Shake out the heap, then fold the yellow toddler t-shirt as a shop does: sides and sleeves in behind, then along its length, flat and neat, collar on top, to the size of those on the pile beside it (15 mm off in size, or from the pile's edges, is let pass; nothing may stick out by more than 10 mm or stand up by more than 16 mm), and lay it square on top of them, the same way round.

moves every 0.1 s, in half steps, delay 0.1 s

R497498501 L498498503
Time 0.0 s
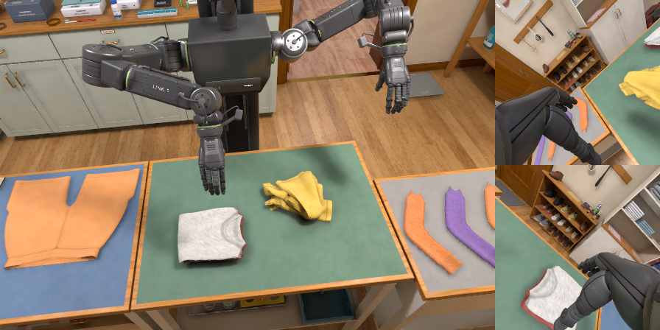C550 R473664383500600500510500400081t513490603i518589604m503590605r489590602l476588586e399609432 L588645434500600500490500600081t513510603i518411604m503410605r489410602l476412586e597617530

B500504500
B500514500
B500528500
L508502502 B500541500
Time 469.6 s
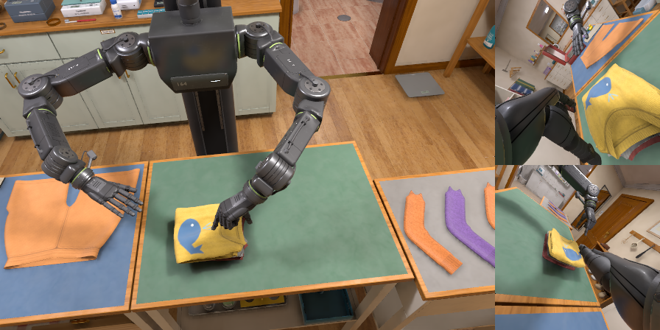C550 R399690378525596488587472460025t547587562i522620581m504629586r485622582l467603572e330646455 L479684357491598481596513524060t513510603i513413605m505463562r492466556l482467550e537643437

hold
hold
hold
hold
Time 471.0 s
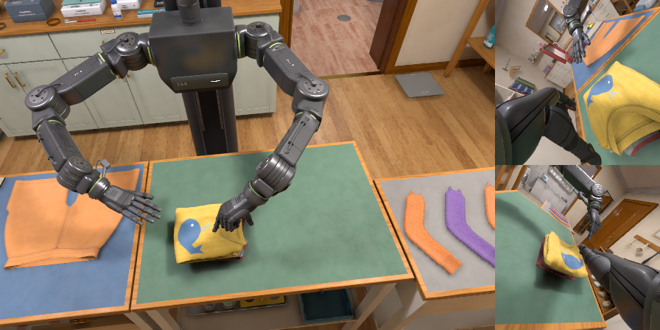C550 R413693372528595490589470466025t547587562i522620581m504629586r485622582l467603572e339650444 L480683356492598480596513525060t513510603i513413605m505463562r492466556l482467550e536643436

R578518475498492495500 L504492500
R579522478498492495500 L504492500
R579522478496490495500 L504490500
R578522479496490495500 L504490500
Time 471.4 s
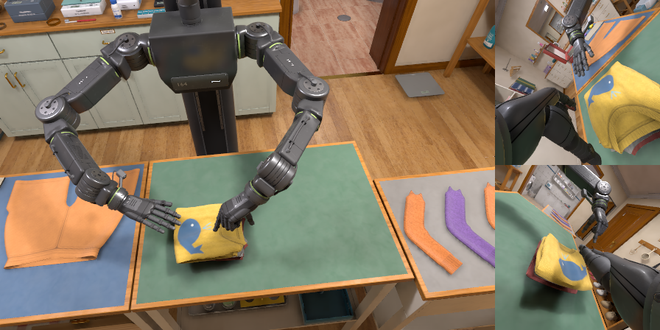C550 R427697367532594491590467471025t547587562i522620581m504629586r485622582l467603572e349654436 L481682355492598480596513525060t513510603i513413605m505463562r492466556l482467550e536642436

R577524481497490496500 L506490501
R577524481497492496500e574522466 L505490503
R577526481497494496500e575518468 L504490500
R576530483497494496500 L504488500
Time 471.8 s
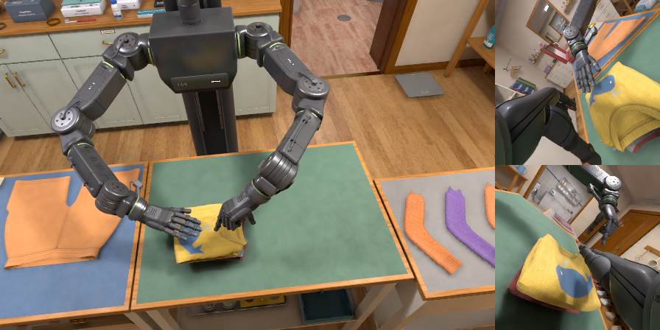C550 R441701363534594492591465477025t547587562i522620581m504629586r485622582l467603572e361658429 L482680355492598480596513525060t513510603i513413605m505463562r492466556l482467550e536642436

R576532483498494495500 L504488500
R575534485498494495500 L506486501
R571532487497494496500 L507488499
R550524493497496498500 L504490500
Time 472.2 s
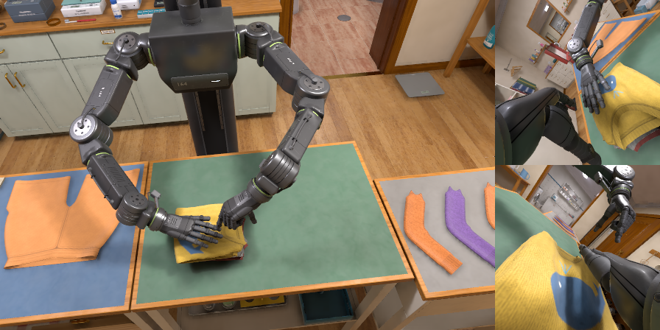C550 R454707360538592493590462481025t547587562i522620581m504629586r485622582l467603572e375663425 L482679355492598480596513525060t513510603i513413605m505463562r492466556l482467550e536641436

hold
R505500503498500499500
hold
hold
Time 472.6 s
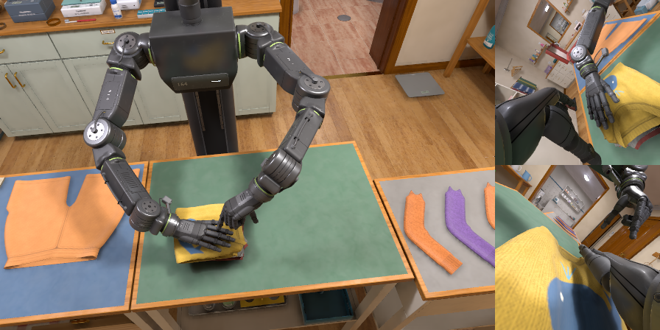C550 R461710359539592493590461483025t547587562i522620581m504629586r485622582l467603572e382665424 L483678354492598480596513525060t513510603i513413605m505463562r492466556l482467550e536640436

hold
hold
R497498501
hold
R497498501
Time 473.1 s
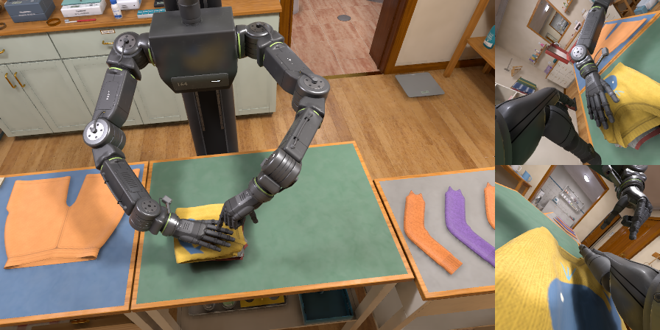C550 R461710359539592493590461483025t547587562i522620581m504629586r485622582l467603572e382665424 L483678354492598480596513525060t513510603i513413605m505463562r492466556l482467550e536640436

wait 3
R498500503
R498506503
R498510503
R500512504
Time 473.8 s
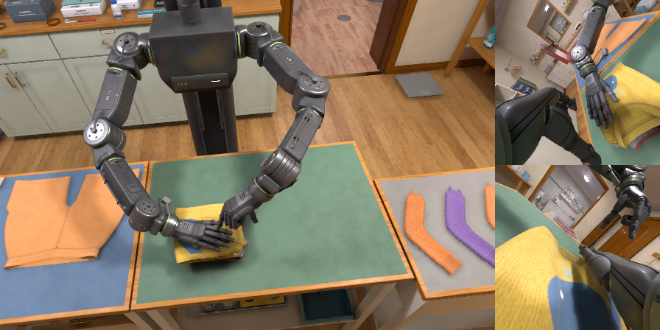C550 R460710359539592493590461483025t547587562i522620581m504629586r485622582l467603572e382665424 L483677354492598480596513525060t513510603i513413605m505463562r492466556l482467550e536640436

R500512504
R501512503
R501512503
R501512503
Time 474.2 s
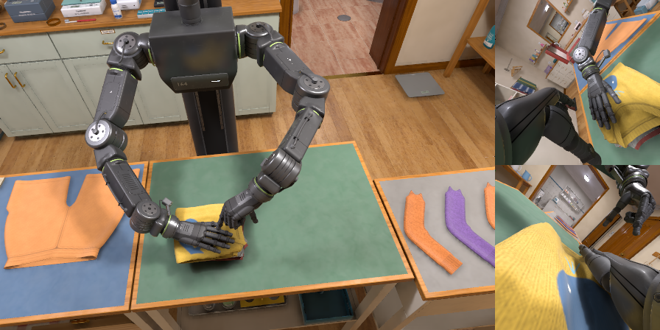C550 R460713359539592493590461483025t547587562i522620581m504629586r485622582l467603572e383667425 L483677354492598480596513525060t513510603i513413605m505463562r492466556l482467550e536640436

R498512503
R498512503
R498512503
R500512504
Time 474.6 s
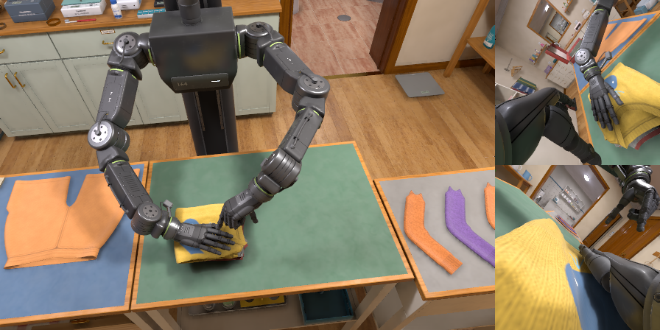C550 R460715359539592493590461483025t547587562i522620581m504629586r485622582l467603572e384668425 L483677354492598480596513525060t513510603i513413605m505463562r492466556l482467550e536640436

R498512503
R498512503
R498514503r500499500
R500514504
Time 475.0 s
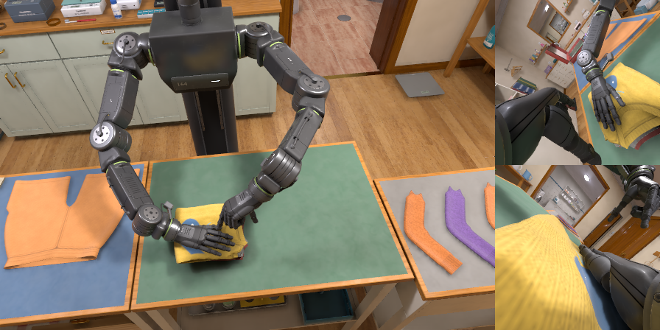C550 R460717359539592493590460483026t547587562i522621581m504630585r485623581l467604571e385669425 L483677354492598480596513525060t513510603i513413605m505463562r492466556l482467550e536640436

R500516504500500500500r500498501
R498518503m500497502
R498516503m501497503r500497504l499499500
Rm501496504r500496505
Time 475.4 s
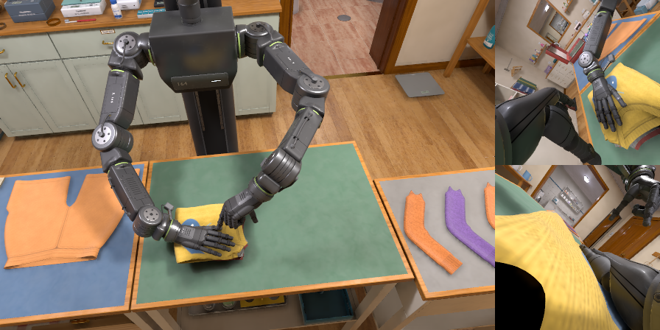C550 R460719359540591492590459484027t546587562i522622580m503631583r485624578l467604571e386670426 L483677354492598480596513525060t513510603i513413605m505463562r492466556l482467550e536640436

Ri500498502m501495506r500495506
Rr500494507l500498501
R498512503t501500501i501497503m501494507r500494507l500498502
R498510503m501494507r500493508l501498503
R498490503i501497503m501493508
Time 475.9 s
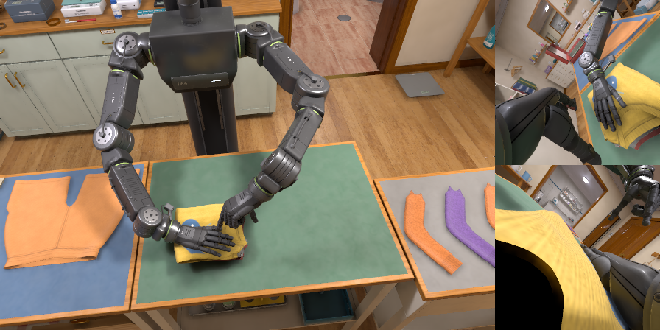C550 R461719359541591492589458483026t546588562i522621580m503631583r485624578l466603570e387671426 L483677355492598480596513525060t513510603i513413605m505463562r492466556l482467550e535640436

R498464503t500499501i501497503r501493509e483472490
R495456502i500498503m501494507r501493508
R492462502i500500501m501496505l500501500
R475478500501502503500t500501500i499501499m500501499r500500499l500501499
